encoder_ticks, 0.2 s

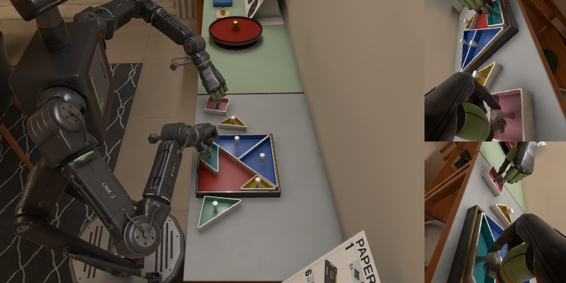R joints 36 38 -62 127 30 -61 0, 390 -24 50, 37 1 -93, 32 94 13, 5, tips 15 31 124, 16 58 126, 7 45 63, -10 43 56, -22 42 51. L joints 68 71 -91 113 85 -34 -45, 438 240 40, 31 7 -95, -23 97 0, 3, tips 15 -33 124, 16 -59 125, 7 -43 73, -10 -40 64, -21 -39 58. Torso joints 428. Base. Camera 369 -861 912, 3 71 -70, 100 -7 -3
2456,2477,1342,3497,2391,1358,2043,5,15,31,124,16,58,126,7,45,63,-10,43,56,-22,42,51,2823,2853,1017,3336,3015,1666,1541,3,15,-33,124,16,-59,125,7,-43,73,-10,-40,64,-21,-39,58,428,0,0,2048

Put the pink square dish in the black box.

2451,2473,1339,3495,2383,1360,2044,0,16,40,122,17,49,123,7,45,63,-10,43,55,-22,41,52,2823,2853,1017,3337,3015,1666,1541,0,16,-43,121,17,-52,123,7,-43,70,-10,-40,61,-20,-40,56,428,0,0,2048
